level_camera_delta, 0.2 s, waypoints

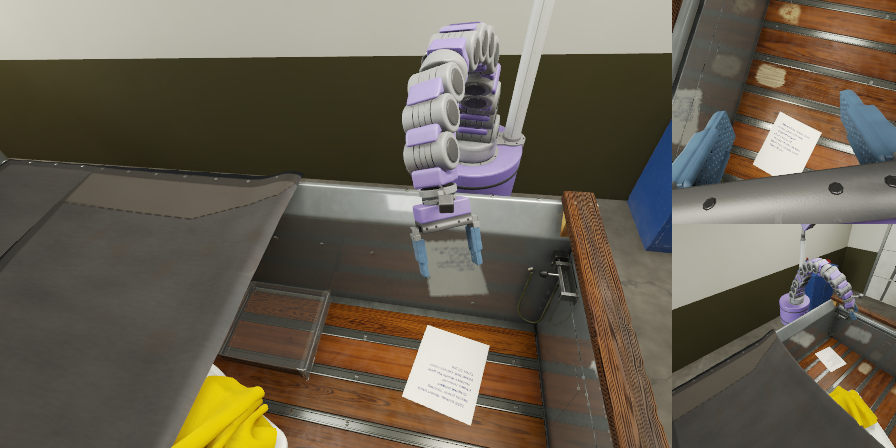R 153 620 485, 12 81 -57, -98 2 -18, 94. Base. Camera 1309, -8 71 70, 99 11 0

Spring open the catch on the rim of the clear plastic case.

R505506495499500499500 B500500500
